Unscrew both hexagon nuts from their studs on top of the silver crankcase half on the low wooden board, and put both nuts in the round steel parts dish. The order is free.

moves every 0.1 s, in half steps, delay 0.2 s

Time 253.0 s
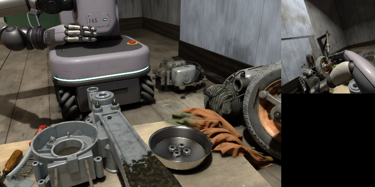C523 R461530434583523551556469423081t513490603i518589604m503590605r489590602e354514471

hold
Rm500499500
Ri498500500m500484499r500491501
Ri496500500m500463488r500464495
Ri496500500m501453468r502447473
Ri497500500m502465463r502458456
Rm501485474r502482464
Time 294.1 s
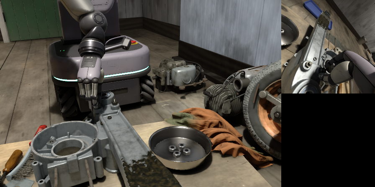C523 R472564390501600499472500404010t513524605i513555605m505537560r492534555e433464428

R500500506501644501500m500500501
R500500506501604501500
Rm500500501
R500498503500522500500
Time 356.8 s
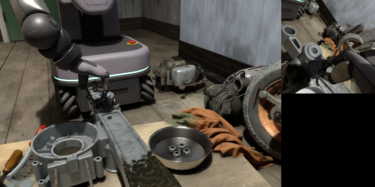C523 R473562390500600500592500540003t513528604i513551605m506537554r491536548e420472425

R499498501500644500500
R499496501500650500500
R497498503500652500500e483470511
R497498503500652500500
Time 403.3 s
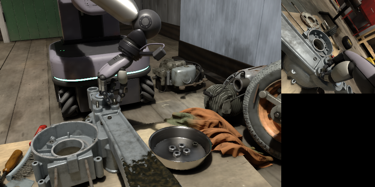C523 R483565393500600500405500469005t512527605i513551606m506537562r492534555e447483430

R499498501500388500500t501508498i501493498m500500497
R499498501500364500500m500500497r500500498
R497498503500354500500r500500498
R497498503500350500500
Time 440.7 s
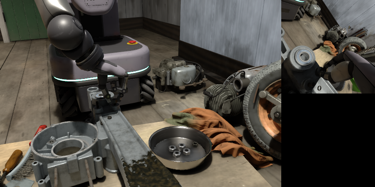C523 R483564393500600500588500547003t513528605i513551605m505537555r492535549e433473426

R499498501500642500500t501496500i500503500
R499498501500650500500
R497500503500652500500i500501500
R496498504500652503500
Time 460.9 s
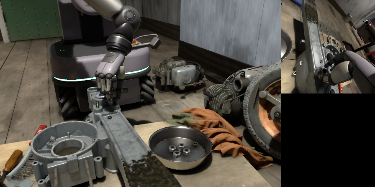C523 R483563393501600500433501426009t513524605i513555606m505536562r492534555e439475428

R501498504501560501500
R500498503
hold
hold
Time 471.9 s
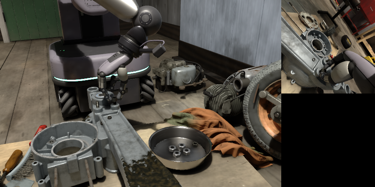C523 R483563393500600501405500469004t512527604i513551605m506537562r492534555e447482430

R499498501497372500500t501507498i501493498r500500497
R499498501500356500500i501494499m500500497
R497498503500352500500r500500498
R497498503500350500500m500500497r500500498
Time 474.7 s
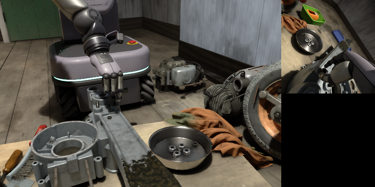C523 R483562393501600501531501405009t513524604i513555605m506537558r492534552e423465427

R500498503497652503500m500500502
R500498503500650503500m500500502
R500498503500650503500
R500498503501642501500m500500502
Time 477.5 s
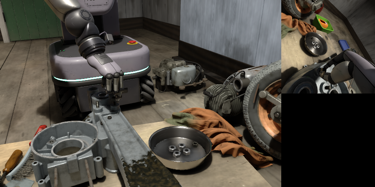C523 R483563393500600500583500444003t514528604i513550605m506537555r492535548e420463428

R500498497500350500500
R500498497500356500500
R501498499500388500500
R500498500500432500500t499504499i501495499r500501500
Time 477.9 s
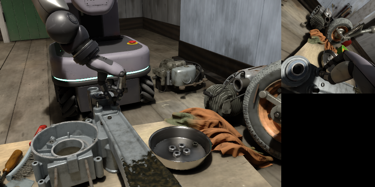C523 R483562393500600500597500522003t514528604i513550605m506537555r492535548e427468426

R500498500500506500500t499501500i500498500
R500498500500574500500t500499500i500500499r500499500
R499498501500622500500t500497500i500501499r500499500
R499498501500644500500t500497500i500502500
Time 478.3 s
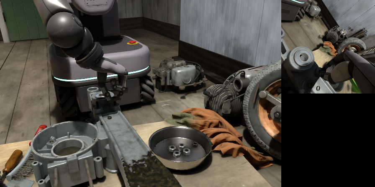C523 R483562393500600500593500537004t514528604i513551606m506537555r492535548e429470426

R497496503500650500500
R497496503500652500500i500501500e453482504
R497498503499652501500
R496498501500652503500
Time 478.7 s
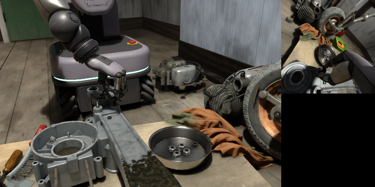C523 R483562393501600500591499459008t514524604i513553605m506537555r492534548e420463427

R496498501500650503500i500501500m500500501r500500501e527526493
R496498501500650503500m500500502r500499504
R499498501499650501500t499500500r500499505
R499498501499652501500m500498504r500500505
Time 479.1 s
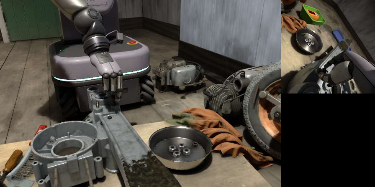C523 R483562393501600501531501405008t514524604i513554605m506537556r492534550e422466427

R500498503499652501500m500499504
R501498501500652503500r500500502
R501498501500652503500
R500500503500644503500m499500502
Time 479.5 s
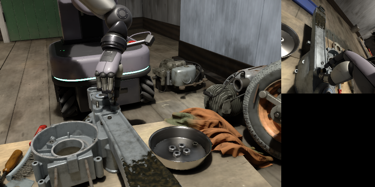C523 R483562393501600500450501414008t513524604i513554605m506536560r492534555e436472427

R499500504500604503500
hold
R500498503500522500500m500501501
hold
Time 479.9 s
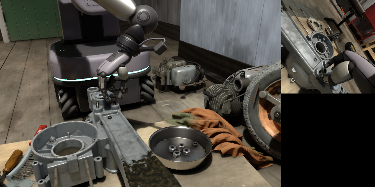C523 R483562393500600500408500461008t513524604i513554605m505536562r492534555e445481429

hold
hold
R500498500500510500500t500504500i500496500
R500498500500520500500
Rt500504500i500495500
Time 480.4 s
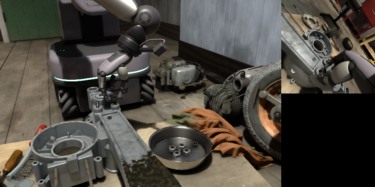C523 R483562393500600500407500464008t513525604i513554605m505537562r492534555e446481429

R500498503500502500500t500501500i500499500
R499498501499454501500t501504499i501495498m500500499r500500499
R499498501499408501500t501506498i501493497m500500497r500500497e453454487
R499498501500372500500t500507498i501492498
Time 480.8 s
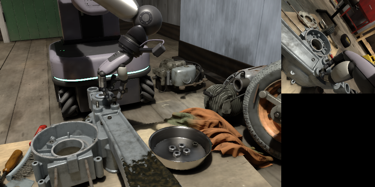C523 R483562393500600500405500470004t513527604i513551606m505537562r492534555e446481429

R499498501500356500500i501493498m500500497
R499498501500350500500m500500497r500500498
R499498501500348500500r500500498
R499498501500348500500m500500497r500500498
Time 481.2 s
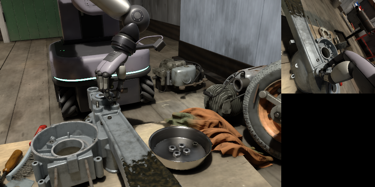C523 R483562393500600500444500417003t513527604i513549605m505537559r492534552e435472427

R497498500500350500500e404472496
R497498500500350500500m500500498r500501498
R499498499500350500500
R499498499500348500500
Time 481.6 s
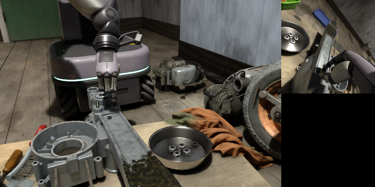C523 R483562393500600500523500403003t513528604i513550605m505537556r492534550e421466426

R500498497500348500500
R500498497500348500500m500500499r500501499
R501496496500350500500
R500498497500350500500
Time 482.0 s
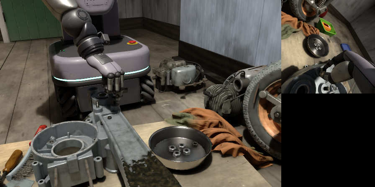C523 R483562393500600500588500452003t514528604i513550605m505537555r492535549e421462428

R501498499500356500500e562564492
R500498500501386501500
R500498500501430501500t499505499i501495499
R500498500500506500500t499501500i500498500
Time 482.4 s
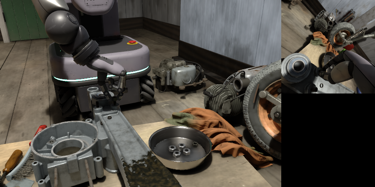C523 R483562393500600500595500531003t514528604i513550605m505537554r492536548e430470426

R499498501500574500500t500498500i500500499
R499498501500622500500t500497500i500501499
R499498501500644500500t500497500i500502500
R499496501500650500500i500501500
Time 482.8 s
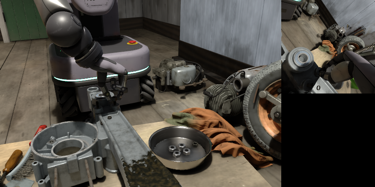C523 R483562393500600500596500528005t514527604i513552605m505537554r492536548e428467427

R497498503500652500500
R497498503501652501500e451518492
R497498503500652503500
R496498501500650503500i500501500m500500502r500499502
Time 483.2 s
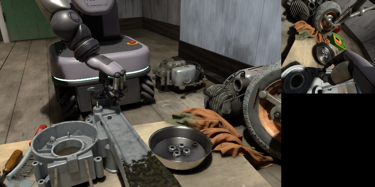C523 R483562393501600500586499449008t513525604i513553605m505537554r492536548e419463427

R496498501497650503500m500499502r500499503
R499498501497650503500m500500504r500499504
R499498501497652503500t499499500m500500504r500499504
R499498501499652501500m500500504r500499504
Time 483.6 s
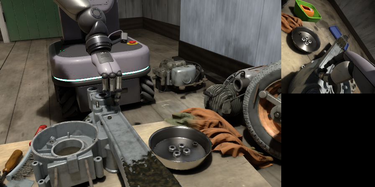C523 R483562393501600501521501402008t514525604i513554605m505536556r492535550e424468426

R499498501499652501500i499501500m500500504r500500503
R501498501499652501500m500500502
R500498503500644503500m500500502
R501498504501604501500
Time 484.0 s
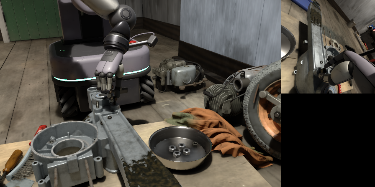C523 R483562393501600500441500419009t513524604i513555605m505536561r492534555e438475427

R499498504501558501500
hold
hold
hold
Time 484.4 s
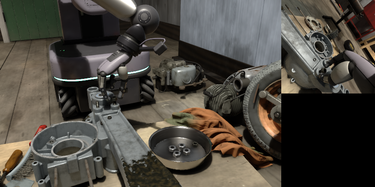C523 R483562393500600501407500462009t513524604i512555605m505536562r492534555e445482429

hold
R500500500500508500500t500505500i501496500
R500500500500516500500
R500500500500514500500t500505500i500496500
R500498503500498500500t500501500i500499500
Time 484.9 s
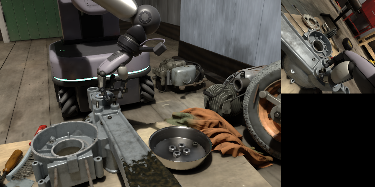C523 R483562393500600500406500465006t513526604i513553605m505536562r492534555e446482429

R499498501499452499500t500505499i500496499m500500499r500500499
R499498501499406499500t501507498i501494498m500500497r500500497e451458484
R499498501500372500500t501508498i501493498
R499498501500358500500t500508498m500500497
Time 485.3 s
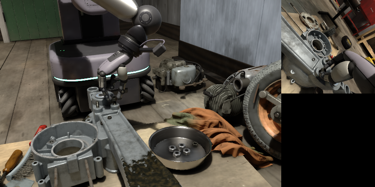C523 R483562393500600500409500458003t513528605i513551605m505536562r492534554e443480428

R499496501500352500500m500500497r500500498
R497498500500350500500r500500498
R497498500500350500500m500500497r500500498
R497498500500350500500
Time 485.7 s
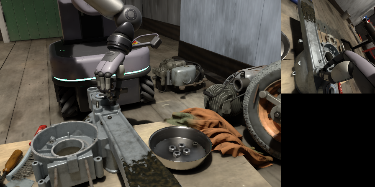C523 R483562393500600500464500407003t513528605i513550605m506537558r492534551e430471426

R497498500500350500500m500500498r500501498
R499498499500350500500
R499498499499350499500
R500498497499350499500
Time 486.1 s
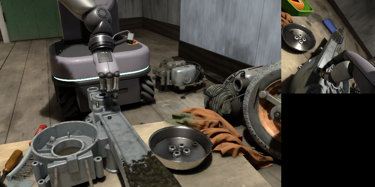C523 R483562393500600501543501410002t514528605i513550605m506537555r492535549e418465427

R501496496499348499500
R501496496500348500500
R501496496500350500500e569542494
R501498499500356500500
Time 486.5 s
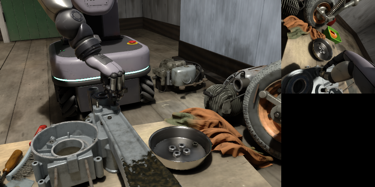C523 R483562393500600500596500471003t514528605i513550605m506537555r492535549e424463428

R500498500500386500500
R500498500500430500500t499506498i501496499m500501499
R500498500499506501500t499502500i500498500m500501500
R500498500499574501500t500499500i500500499m500499500
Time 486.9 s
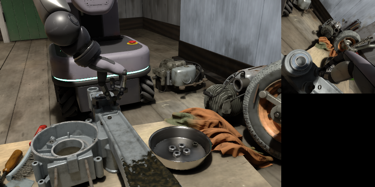C523 R483562393501600500590499543002t514529605i513551605m506537555r492535549e432471426

R499498501500622500500t500497500i500501499m500499501
R499498501500644500500t500496500i500503500
R497498503500650500500
R497498503501652501500i500501500
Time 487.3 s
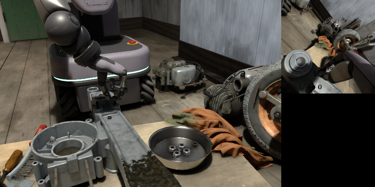C523 R483562393500600500600500509005t513526605i513552605m506536555r492535549e426464427

R496498504501650501500t501500500e438528491
R497498503500650503500t500499500m500500502r500499502
R496496501500650503500m500499503r500499504
R497496500499652501500t499500500m500499503r500499505
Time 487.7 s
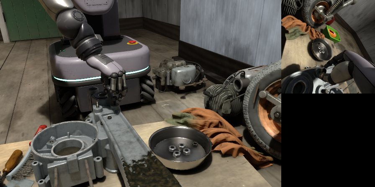C523 R483562393501600501574500433008t514524605i513554605m506536555r492535549e417465427

R497496500497652503500i499501501m500499503r500500504e578536497
R499498501497652503500m500500502r500500503
R499500501497652503500m500500502
R499498501499652501500
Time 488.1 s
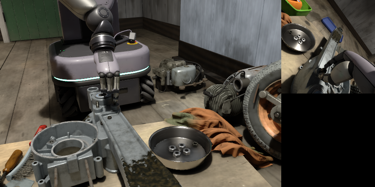C523 R483562393501600501500501400009t513524605i513555606m506535559r492534554e426471426

R499498501499650501500
R500498503500642503500m499501501
R501498504501604501500
Rm500501501
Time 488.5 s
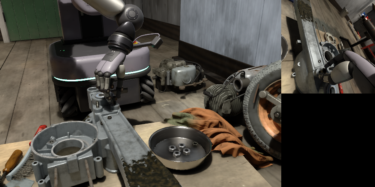C523 R483562393501600500426501433009t513524605i512555606m506535560r492534555e440479427

R500498503500522500500m500501501
Rm500501501
hold
hold
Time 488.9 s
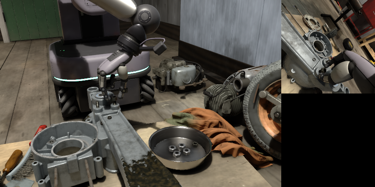C523 R483562393500600501407500463009t513524605i512555606m505536562r492534555e444483428

hold
Re510486504
Re518478507
hold
hold
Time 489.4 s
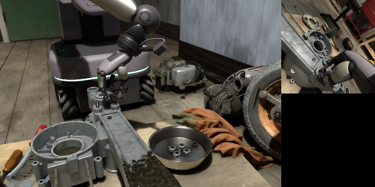C523 R483562393500600500407500463009t513524605i512555606m505537562r492534555e445481429

hold
hold
R500498500
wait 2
R500498500500510500500t500503499i501496499
R500500500500516500500t500508498i501492498m500500499r500500499
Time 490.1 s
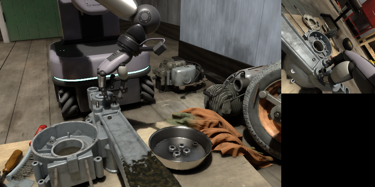C523 R483562393500600500407500463009t513524605i512555606m505537562r492534555e446480429

Rt500505500i501495500m500500501r500500501
R500500503499498501500t500502500i500499500m500500501r500500501
R499498501500454500500t501505498i501495498m500500498r500500499
R497498503500408500500r500500497
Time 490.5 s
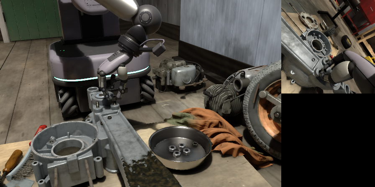C523 R483562393500600500405500469004t513527605i513551606m505537563r492534556e447481430

R499498501500372500500t500507498i501492498
R499496501500356500500i501494498m500500497r500500498
R499496501500352500500r500500498
R499498501500350500500m500500497r500500498
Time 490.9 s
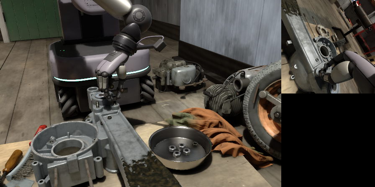C523 R483562393500600500437500422003t513527604i513549605m505537559r492534553e439473428

R499498501500350500500
R497498500500350500500m500500497r500500498
R497498500500350500500
R499498499500350500500
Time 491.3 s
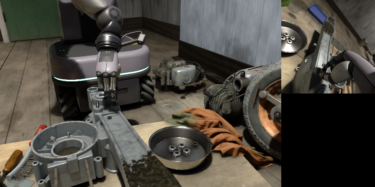C523 R483562393500600500515500401003t513528604i514550605m505537556r492534550e426465427

R500498497500350500500r500501499
R500496497499350499500
R500496497499350499500
R500496497500352500500e540526495
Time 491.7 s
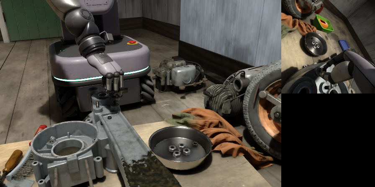C523 R483562393500600500583500444003t514528604i514550605m505537555r492535549e420462428

R501498496500352500500
R503498497500356500500
R501498499500386500500
R500498500t499505499i500495499r500501499
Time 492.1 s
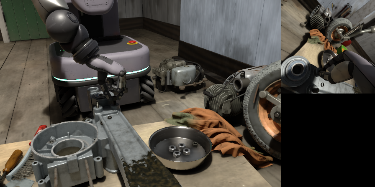C523 R483562393500600500598500522003t514528604i514550605m505537555r492535549e426468426

R500498500500506500500t500501500i500498500r500501500
R500498500500574500500t500499500i500500499r500499500
R499498501500622500500t500497500i501501500r500499501
R499498501500644500500i500501500
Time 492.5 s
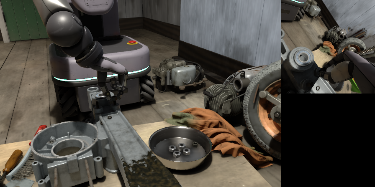C523 R483562393500600500593500537004t514528604i513551605m505537555r492535549e428470426

R497496503500650500500i500501500
R497496503500652500500e463478505
R497498503501652501500i500499500
R497498503500652503500e501514496
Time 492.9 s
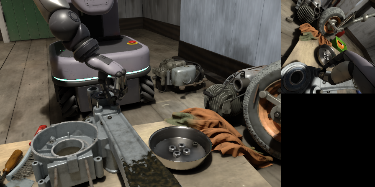C523 R483562393501600500591499459007t514525605i513553605m505537555r492535549e420462428

R497500503500650503500
R497498503499650501500
R497498500499650501500
R497498500499652501500
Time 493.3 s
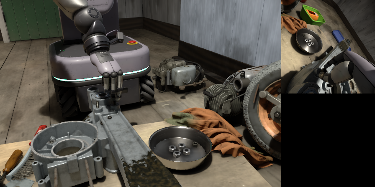C523 R483562393501600501531501405007t514525604i513552605m505537555r492535549e423465427

R499498501500652503500
R500498503500652503500t500499500i500501500m500500502r500500502
R500498503500650503500
R500500503500642503500r500500501
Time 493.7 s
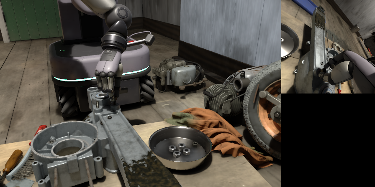C523 R483562393501600500450501414007t514525604i513552605m505537555r492535550e437471428

R500500506501604501500m500500501
R501500504500560500500m500499503r500499502
R500498503t499500500i499501500r500499503
Rm500499503r500499504
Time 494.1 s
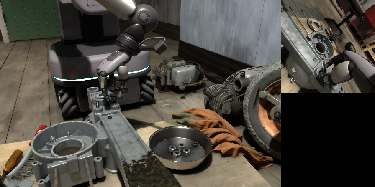C523 R483562393500600500408500461008t514524604i513553605m505536557r492534551e446479429

Rm500500502
Rm500500502
R500498500500504500500t500505500i501495500m500501502
R499498499500512500500m500501502
R500498500500514500500t500505500
